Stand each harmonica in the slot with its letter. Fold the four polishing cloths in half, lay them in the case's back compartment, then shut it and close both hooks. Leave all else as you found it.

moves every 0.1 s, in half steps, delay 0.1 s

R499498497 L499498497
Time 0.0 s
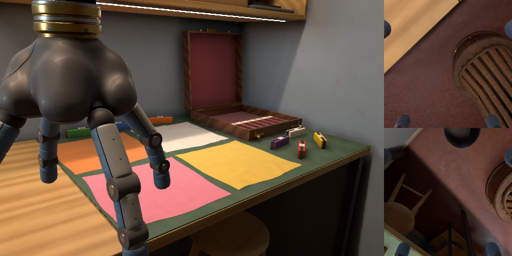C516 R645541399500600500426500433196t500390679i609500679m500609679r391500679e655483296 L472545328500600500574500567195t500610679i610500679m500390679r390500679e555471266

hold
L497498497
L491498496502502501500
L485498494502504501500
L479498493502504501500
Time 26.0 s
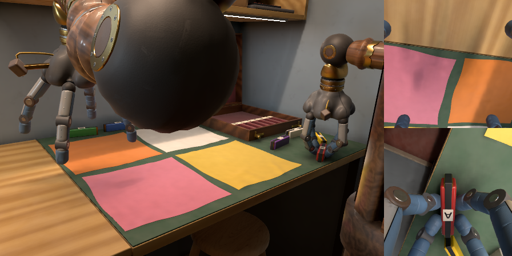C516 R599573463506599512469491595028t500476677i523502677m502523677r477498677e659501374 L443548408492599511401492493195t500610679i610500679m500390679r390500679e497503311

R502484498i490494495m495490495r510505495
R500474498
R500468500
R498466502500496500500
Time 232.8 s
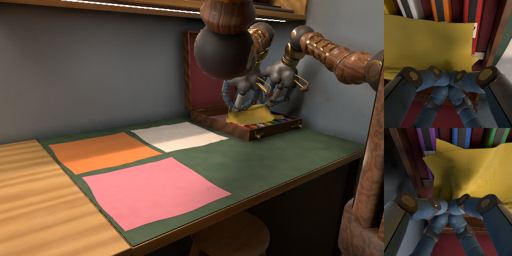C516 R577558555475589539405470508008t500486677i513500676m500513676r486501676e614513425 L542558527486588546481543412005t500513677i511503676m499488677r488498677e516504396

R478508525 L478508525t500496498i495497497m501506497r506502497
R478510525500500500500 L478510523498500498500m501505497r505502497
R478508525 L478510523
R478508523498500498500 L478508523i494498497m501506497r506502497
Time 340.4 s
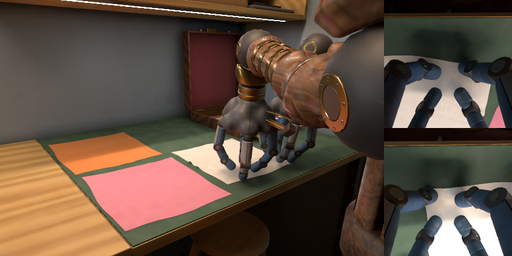C516 R563572450480598504403479511042t500466682i527500679m500527679r473500679e653509377 L535573428501598520486520403043t500535682i527500678m500473678r473500679e540508310

R476494523495500493500t500502497i505500500m500505500r495500500 L472494524493500495500t500496497i505500500m500496500r495500500
R471498528493500493500t500502498 L467498529491500495500t500496497
R469498532491500491500t500498499i505500500m500505500r495500500 L465500531491500495500t500500498i506500500m500495500r495500500
R467500531491500491500t500497500i504500500m500504500r496500500 L465498533491500495500r496500500
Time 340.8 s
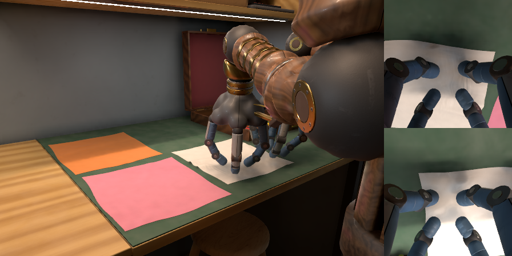C516 R558571455484599500402484512043t500468679i531500679m500531679r469500679e644512384 L530571433505599515487515402044t500533680i531500678m500470678r469500679e537511319

R467500531493500491500t500495500i505500500m500505500r495500500 L465500533491500495500t500504500i505500500m500494500r495500500
R469500532493500491500 L465500531491498495500
R469500530493500493500t500496500i505500500m500505500r495500500 L467500529491498495500t500505500i505500500m500494500r495500500
R472502526493502493500t500497500m500504500 L469502528491500495500
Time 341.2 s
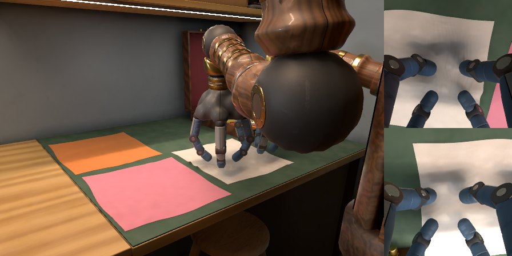C516 R551571463491599493401492513053t500463679i536500679m500536679r464500679e631515395 L522571440509599508488509401052t500536679i536500678m500464678r464500679e530514332

R478504523495502493500r497500500 L474504522493500495500
R483506518 L481506517497500495500
R488508512498500498500 L488508512498500498500
R493510507 L495510507
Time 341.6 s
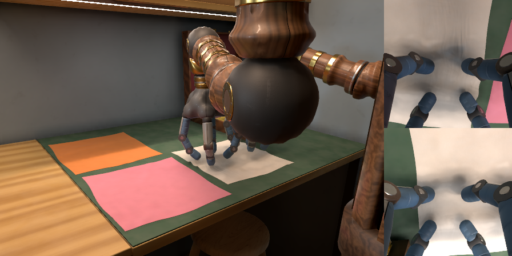C516 R546572468496599489401497514059t500461679i539500679m500539679r461500679e623516403 L516573446513599502489504401060t500539679i539500678m500460678r461500679e524516342

R495510505 L495510507500500500500
R497508504500500500500 L495508505
R497506504 L498506502500500500500
L500504500r498499501
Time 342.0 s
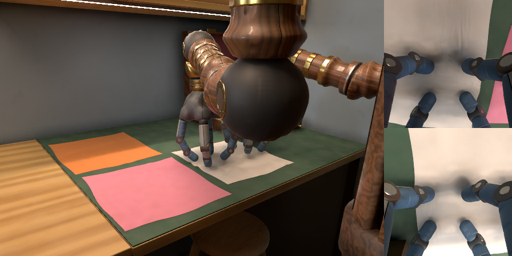C516 R545574470496599488401498514060t500461679i539500679m500540679r461500678e621516405 L515575447513599501489503401060t500539679i540500678m500460678r462501678e523516344

L500504500r496498502
Rr497502502
Rr496502502 Lr495497502
Lr494496503
Rr495502502 Lr493496503
Rr495503503 Lr492496503
Rr494503503 L502502498r491495503
Lr491495504
Rr493503503 Lr491495504
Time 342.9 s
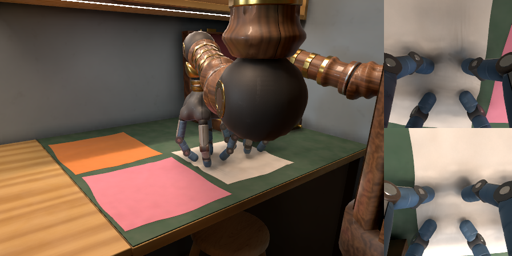C516 R545575470497599489401498514060t500461679i539500679m500540679r463499678e620516405 L514575447513599501489503401060t500540679i540500678m500460678r463501678e522516345

Lr491495504
R500504498r492504503 L500502498r490495504
R503504496 L502502498r490494504
R503502494 L503502496r490495503
R503502492r491503503 L505502495r490495503
R505502493 L505502493r490495503
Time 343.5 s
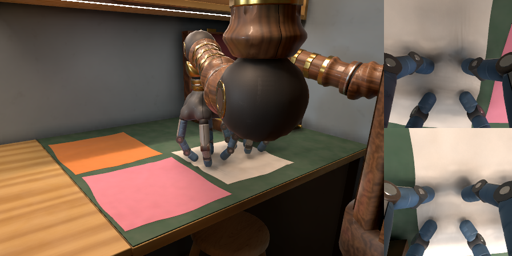C516 R545574470497599489401498514060t500461679i539500679m500540679r461500679e621516405 L515574447513599501489503401060t500540679i540500678m500460678r461500679e523516344

R507504491 L507502491
R508502489 L508502489
R508502487 L508504489r493499502
R508504487500500502500r496497501 L508504489r495501502
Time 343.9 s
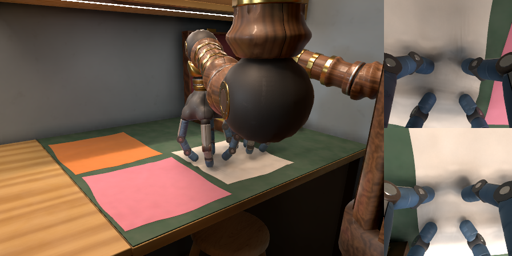C516 R546574468496599489401498514060t500461679i539500679m500540679r457504680e622516403 L516574446512599501489503401060t500540679i540500678m500460678r457495680e524516343

R510504487r499497501 L510502487502500500500
R510502487500500500500 L510502487r498503501
R510502487r502495500 L510504487r500504500
R508504489r503494500 L508504489500500498500r502504499
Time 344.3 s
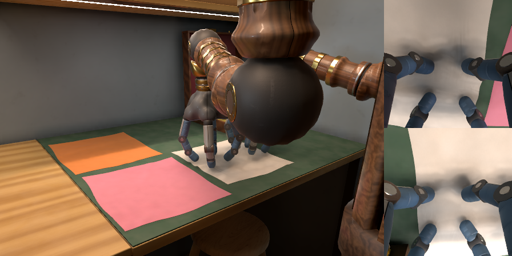C516 R547574467495599491401497513060t500461679i539500679m500540679r454506680e625516401 L517574444511599503488504401060t500540679i540500678m500460678r453493681e525515340

R505502493500500502500r504493499 L505502491r504505499
Rr505492499 L505502493500500500500r505506499
R503502494r505494499 Lr505507499
L503500496r504507499
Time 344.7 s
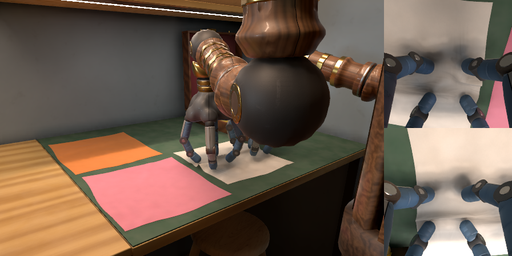C516 R548574466494599491401496513060t500461679i539500679m500540679r458499680e626516400 L518574443511599503488505401060t500540679i540500678m500460678r456497680e526515338

Rr503498499 Lr503503499
Rr502500499 Lr501499500
hold
Rr500502500 Lr500498500
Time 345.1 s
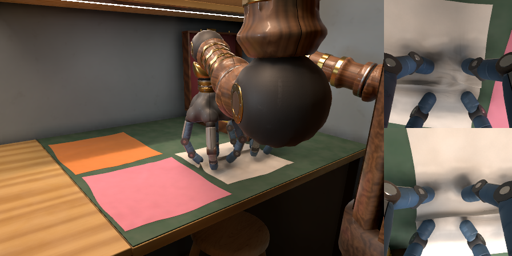C516 R548574465495599491401496513060t500461679i539500679m500540679r461497679e626516400 L518574443511599503488504401060t500540679i540500678m500460678r460502679e527515338

Rr499503500
hold
hold
R503500496 L500502498502500500500
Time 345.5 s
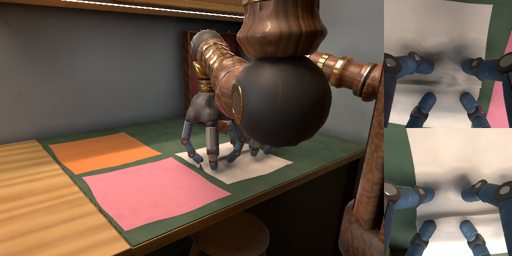C516 R548574465494599491401496513060t500461679i539500679m500540679r461499679e626516400 L518574443511599503488504401060t500540679i540500678m500460678r460500679e527515338

R503500494502500502500 L501502496504500503500
R503502494 L503504496
R503506496502500502500 L503506496502500502500t500499500i499500500m500502500r501500500
R500506500t500504499i495500499m500495499r505499499 L498506498t500497499i497500499m500503499r504500499
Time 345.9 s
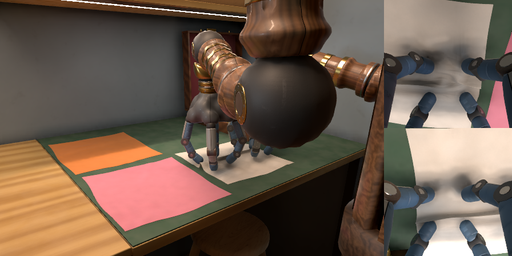C516 R549575465494599491401495513060t500461679i539500679m500540679r460501679e628516399 L518575442510599505488506401060t500540679i540500678m500460678r460500678e527515337

R500506502t500507498i491500497m500491497r509499498 L496506499t500494498i492500498m500508498r508500498
R499508504500500500500t500509497i487500495m500487495r513499496 L496508499t500491497i488500496m500512496r513501496
R501508504t500508497i489500496m500489496r512500496 L496508499i489500496m500511496
R502506502r509500497 L496504499t500494498i492500497r509500497
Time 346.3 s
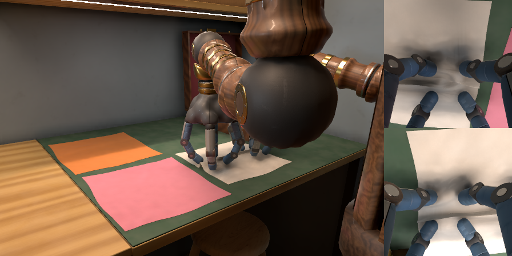C516 R549575466493599492401494513045t500467677i531500676m500531676r467500676e628516399 L517575442509599505488506401047t500534677i533500676m500467677r467500676e527515337

R499504506t500504499i496500499m500496499 L494504501m500504499r505500499
R499502508t500503500m500497500r503500500 L492502501502500500500t500496500i497500500m500503500
R499502506t500503500i498500500 L492502501r503500500
R501502504i498500500m500498500r502500500 L494502501t500498500i497500500m500503500
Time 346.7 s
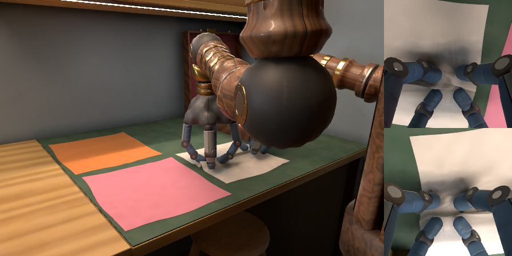C516 R549576467493599492401494513032t500472675i524500674m500524674r476500674e627516399 L516576442509599505488506401034t500528675i525500674m500475674r476500674e527515337

R501502504t500503500i497500500m500497499r503500499 L494502501t500497499i497500499m500503499r503500499
Lt500497500i497500499m500503499r503500499
R499502504t500502500i498500500m500498500r503500500 L496502499
Rt500502500i498500500m500498500 L496500499i498500500m500502500r502500500
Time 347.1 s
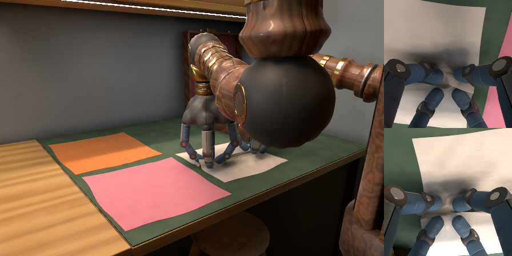C516 R549576467493599492401494513027t500475675i521500674m500521673r478500673e627516400 L515576443509599505488506401027t500525675i522500673m500478674r479500673e527515337

R501502504t500502500i498500500m500498500r502500500 L496502499t500498500i498500500m500502500r502500500
Rt500502500i498500499r502500499 Li498500500m500502500r502500500
Ri498500500m500498500r502500500 Lt500498500i498500500m500502500r502500500
Rt500500501i500500501m500500501r500500501
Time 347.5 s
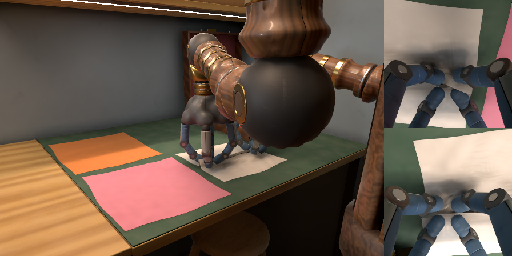C516 R549576468493599492401494513022t500478675i519500673m500519673r481500673e626516400 L515576443509599505488506401022t500522675i519500673m500481673r482500673e527515337

Rt500499502i502500502m500502502r497500502 Lt500501501i502500501m500498501r498500501
Rt500498502i504500502m500504502r496500502 Lt500502502i504500503m500496503r496500503
R500502500t500497502i504500502m500504502r495500502 Lt500503502i505500503m500495503r495500503
Rt500497502i504500502m500504502r496500502 Lt500504503i505500503m500495503r495500503
Rt500496502i503500502m500504502r496500502 L500502500
Ri503500501 Li503500501m500497501r496500502
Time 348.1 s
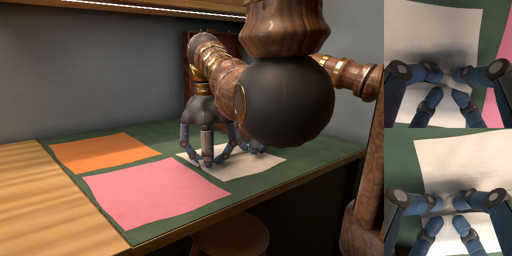C516 R549576468493599492401494513026t500478676i523500676m500523676r477500676e626516400 L515576443509599505488506401026t500522676i523500676m500476677r479500676e527515337

Rt500496502i502500501r496500502 Li502500501m500498501
Ri502500501m500502501 Lt500504502r496500502
Lm500499501
Rt500496503r495500503 L498504498502500500500
R500504500502500502500 Li501500500m500499500
R500504502504500503500i501500500 L498506500504500503500r496500502
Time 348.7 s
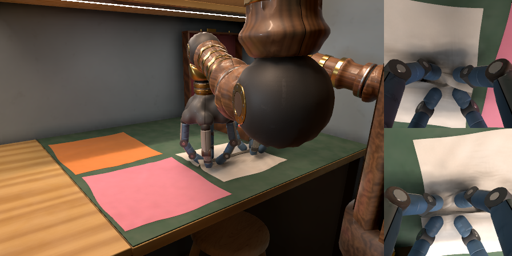C516 R549576468493599492401494513030t500477676i526500678m500526678r477499676e626516400 L515576443509599505488507401030t500523676i526500678m500473678r478500676e527515337

R499506504r497501502
R497506508 L496506501
R497506510 L493508503
Rt500501500i495500498m500495498r502501499 L493508503500500500500t500501501i495500499m500505498r501500500
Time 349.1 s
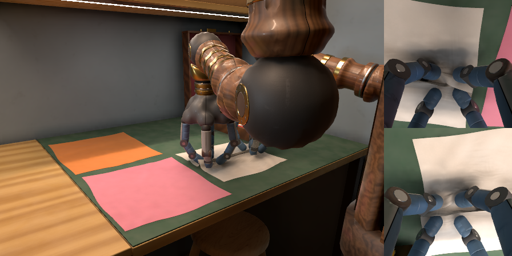C516 R549575469493600493401493513031t500476677i527500678m500526678r476499677e626516400 L515576443508599507488508401031t500523676i527500678m500472678r477500677e527515337

R499508508498500500500t500504498i490500496m500491496r506501497 L493508503498500498500t500497499i491500496m500509496r505499497
R499508508496500499500t500506498i488500495m500489495r509500496 L493506503498500498500t500495498i488500495m500512495r508499496
R497506506496498499500t500505498m500492496r508500496 L493506503498500498500i492500496
R497504504496498497500m500495498 L496504499497502495500
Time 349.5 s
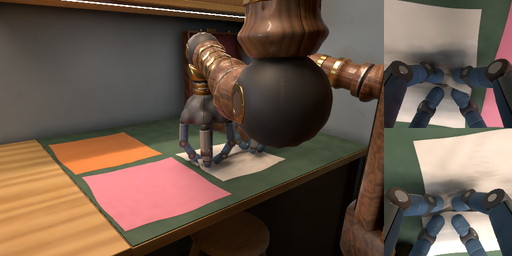C516 R549576470494599492401495513020t500479676i519500675m500519675r481500675e625516401 L514576443509599505489506401021t500521675i519500675m500480675r481500674e526515338

R500504502t500502499i497500499r503500499 L496502499
R502502502498500500500i497500499m500498500 L498502500498500498500t500499501i499500500r501500500
R502502502 L498502498r501500500
R501502504t500501500m500498500 Li499500500r501500500
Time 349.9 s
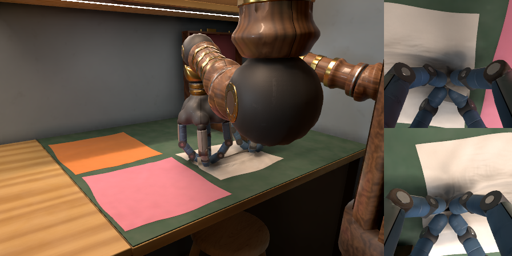C516 R548576470495599489401497513013t500482674i516500674m500515673r486500673e623516403 L513576444512599502488504401014t500518674i515500673m500484673r485500673e525515340

Rr501500500 L498502500t500499501i498500500m500502500r502500500
Ri498500499 L496502499t500499500
R502502502t500501501r501500500 Li498500500m500503499r502500500
L496502499t500499500i498500500m500503499r502500500
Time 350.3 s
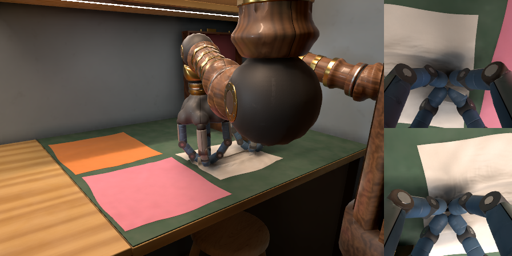C516 R548576471495599489401497513010t500484674i515500673m500513673r487500673e623516403 L513576443512599502489504401012t500516675i514500673m500485674r487500673e525515340

R501502504i497500500m500498500r501500500
Rt500501500m500498499r502500499 Lt500499500r502500499
R500502502m500497499 Lt500499500i498500499m500503499
R500502500t500501500i498500499r502500500 L498502498
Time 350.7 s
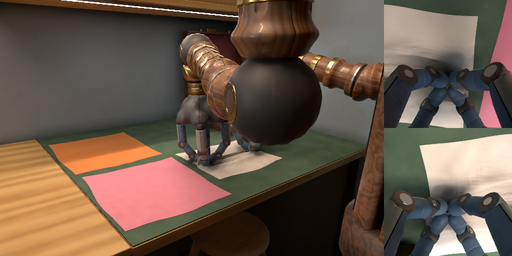C516 R549576471495599489401497513008t500485674i513500673m500513674r487500673e623516403 L512576444512599502488504401010t500515674i513500673m500486674r488499673e525515340

Ri498500499 Lr502501499
Lt500499500
Ri498500499m500497499r503499499
Rt500502500
Lt500498500i498500499m499504499r503501499
Ri497500499m500497498
Rm500496498r504499498 Li497500499m499504498
Rt500502499 Lt500498499r504501499
Li497500499m499505498
hold
R500502500 Lt500497499i497500499
R500500500 L498500498r504501498
hold
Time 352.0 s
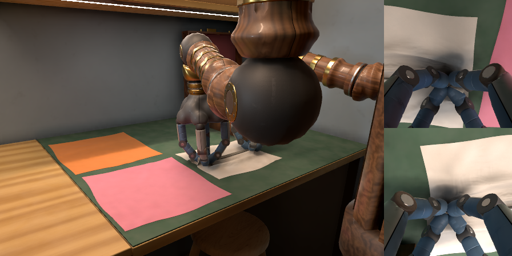C516 R549576471495599489401497513007t500486675i511500673m500512674r488501674e623516403 L512576444512599502488504401008t500514675i512500674m501487675r488499674e525515340

L500500498
R500498498 L500498498t500497499i496500499m500505498
hold
R500496498 L500498498i496500498
L500498498t500496498m500505497r506501497
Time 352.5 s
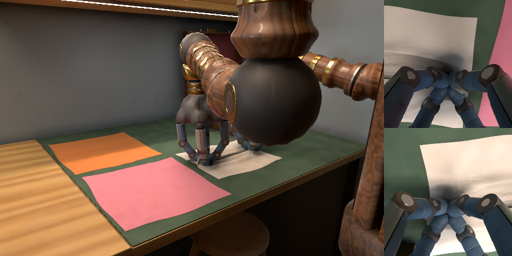C516 R548576471495599489401497513007t500486675i511500673m500512674r488501674e623516403 L512576444512599502488504401007t500514676i511500674m500488675r488499674e525516340

hold
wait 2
L500498498
R500496500 L500496498
R500494500 L500494498
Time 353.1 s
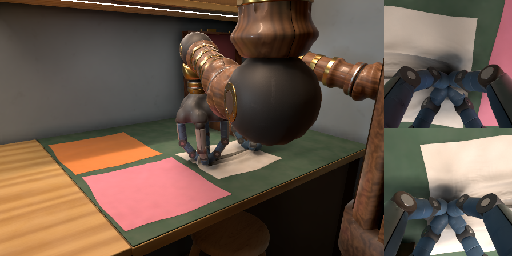C516 R548576471495599489401497513007t500486675i511499673m500512674r488501674e623516403 L512575444512599502488504401005t500513676i510500674m500489674r489498674e525515340

R502492498 L500492498
R502492498 L500492498
R500492498 L500494498
R500492498 L500494498
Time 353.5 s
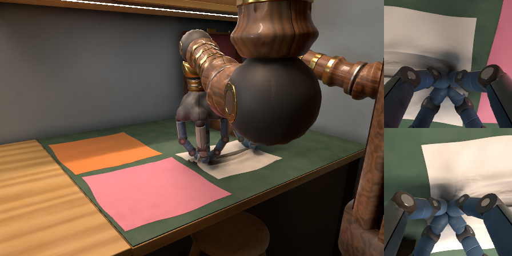C516 R549574471495599489401497513007t500486675i511499673m500512674r488501674e623516403 L512574443512599502488504401005t500513676i510500674m501489674r489498674e525515340

R500494498 L500492498
R500494498
L502496500
hold
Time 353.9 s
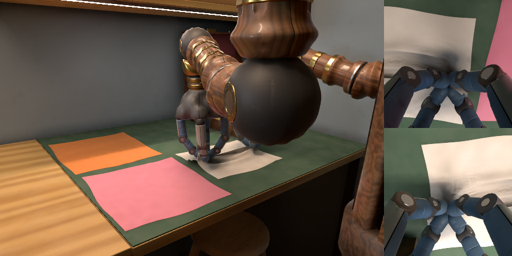C516 R548573471495599489401497513007t500486675i511499673m500512674r488501674e622516404 L512573443512599502488504401005t500513676i510500674m501489674r489498674e525515340

L500498498
hold
hold
R500496498 L500496498
R500494498
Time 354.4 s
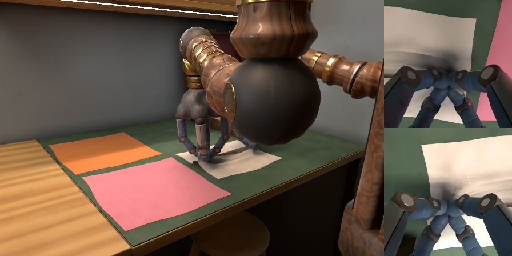C516 R548573471495599489401497513007t500486675i511499673m500512674r488501674e622516404 L512573443512599502488504401005t500513676i510501674m500489674r489498675e525515341

R500494500 L500494498
R500492500 L500492498
R500490498 L500490500
R500490498 L500490498
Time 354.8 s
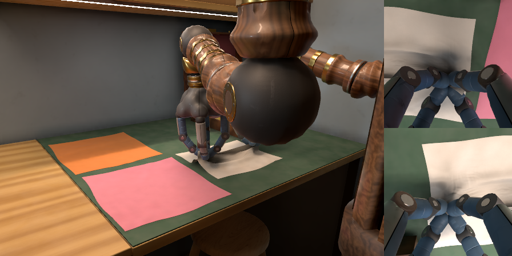C516 R548572471495599489401497513007t500486675i511499673m500512674r488501674e622516404 L512572443512599502488504401005t500513676i510501674m500489674r489498675e525515341

R500490498 L500490498
R502490498 L502492498
R502492498 L502492498
L500494498
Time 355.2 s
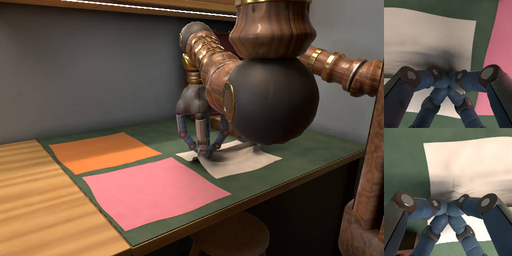C516 R548570471495599489401496513007t500486675i511499673m500512674r488501674e622516404 L512570444512599502488504401005t500513676i510501674m501489674r489498675e525516341

R500496498
hold
hold
hold
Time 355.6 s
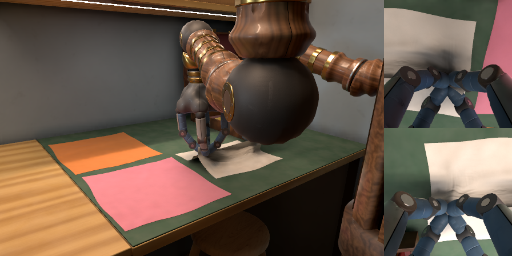C516 R549569471495599489401497513007t500486675i511499673m500512674r488501674e622516404 L512569444512599502488504401005t500513676i510501674m500489674r489498675e524516341

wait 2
R498498498
R498498498502500500500
R499498496
R499496496502500500500
R499496496
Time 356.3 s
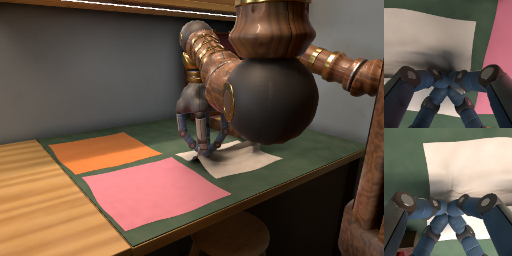C516 R548569471495599490401496513007t500486675i511499673m500512674r488501674e622516404 L512569444512599502488504401005t500513676i510501674m501489674r488498675e524516341

R499496496502500500500
R497496495t500500501i501501501m500499500r500499500
R497496495502500500500t500494503i508501504m500507503r494499503
R499496496t500488503i515501505m500514504r486500504
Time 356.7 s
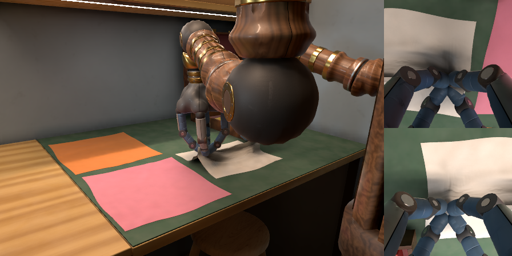C516 R547568470495599491401496513008t500485676i512500674m500513675r487500674e623516403 L512569444512599502488504401005t500513676i510501674m501489674r489498675e524516341

R499496496502500500500t500492502i510500504m500510504r490500504
R497496495t500491501i511500502m500511502r489500502
R497498495502500500500t500497500i505500501m500504501r496500501
R498500498t500493500i509500500m500508500r492500500
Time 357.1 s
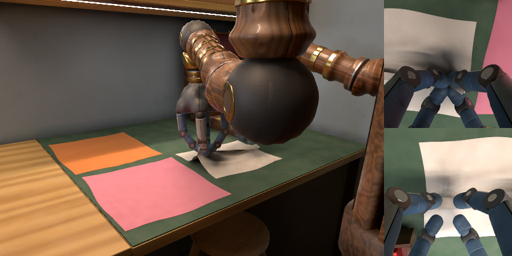C516 R547567470495600492401496513033t500473679i525500678m500526678r474500678e623516403 L512569444512599502488504401005t500513676i510501674m501489674r489498675e524516341

R499504496t500494500m500506500r493500500
R499506496502500500500i505500500
R500510498m500503501
R500512498i502500500m500502500
